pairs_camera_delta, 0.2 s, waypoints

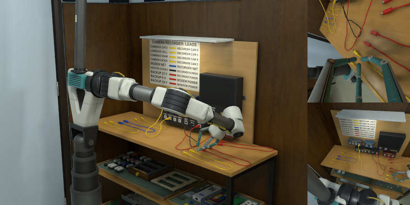R 234 229 1976, -44 57 69, 47 80 -37, 14, tips 0 -14 200, 12 7 200, -11 7 200. Base. Camera 717, -1 -97 -23

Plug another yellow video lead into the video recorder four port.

position x=-8 y=+4 z=+14 rotation rx=+0.0 ry=+0.5 rz=+0.2 thumb thumb_x=+0 thumb_y=+1 thumb_z=+0 index index_x=+0 index_y=+1 index_z=+0 middle middle_x=+0 middle_y=+0 middle_z=+0 | base forward=+0 left=+0 turn_left=+0.0
